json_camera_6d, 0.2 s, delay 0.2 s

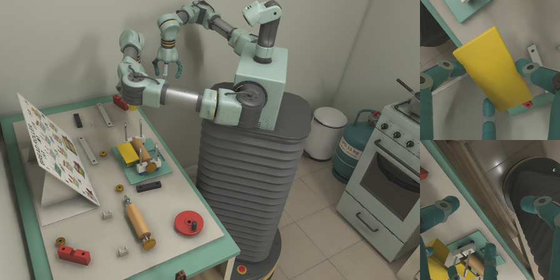R -192 -279 1589, -11 76 64, 85 41 -34, 84, tips 0 -50 147, 43 25 147, -43 25 147. L -317 -189 1500, -10 77 63, -88 23 -42, 65, tips 0 43 147, 34 -21 147, -33 -21 147. Base. Camera 1847, 9 -77 -63
{"right": {"position": [-0.192, -0.279, 1.589], "rotation": [0.518, -0.506, 0.690, 0.849, 0.406, -0.339], "gripper": 0.084, "thumb": [0.000, -0.050, 0.147], "index": [0.043, 0.025, 0.147], "middle": [-0.043, 0.025, 0.147]}, "left": {"position": [-0.317, -0.189, 1.500], "rotation": [0.470, 0.593, -0.654, -0.877, 0.231, -0.421], "gripper": 0.065, "thumb": [0.000, 0.043, 0.147], "index": [0.034, -0.021, 0.147], "middle": [-0.033, -0.021, 0.147]}, "base": [0.000, 0.000, 0.000]}

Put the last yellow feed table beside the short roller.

{"right": {"position": [-0.192, -0.279, 1.589], "rotation": [0.518, -0.507, 0.689, 0.848, 0.407, -0.339], "gripper": 0.084, "thumb": [0.000, -0.050, 0.147], "index": [0.043, 0.026, 0.147], "middle": [-0.043, 0.026, 0.147]}, "left": {"position": [-0.271, -0.207, 1.409], "rotation": [0.478, 0.589, -0.651, -0.874, 0.243, -0.421], "gripper": 0.050, "thumb": [0.000, 0.022, 0.142], "index": [0.027, -0.007, 0.144], "middle": [-0.027, -0.007, 0.144]}, "base": [0.000, 0.000, 0.000]}
